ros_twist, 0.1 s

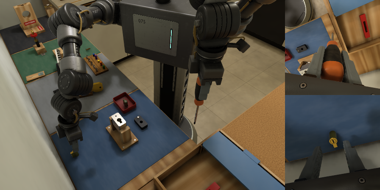R 668 -93 976, 15 -9 -98, 50 87 0, 40. L 470 302 1250, 0 0 -100, 89 46 0, 29. Base. Camera 920 370 1689, -60 -35 -72, -46 89 -4

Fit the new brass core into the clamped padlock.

right_twist: {linear: {x: 0.021, y: -0.005, z: -0.089}, angular: {x: 0.00, y: 0.00, z: 0.00}}
right_gripper: {position: 0.040}
left_twist: {linear: {x: 0.000, y: 0.000, z: 0.000}, angular: {x: 0.00, y: 0.00, z: 0.00}}
left_gripper: {position: 0.000}
cmd_vel: {linear: {x: 0.000, y: 0.000}, angular: {z: 0.00}}
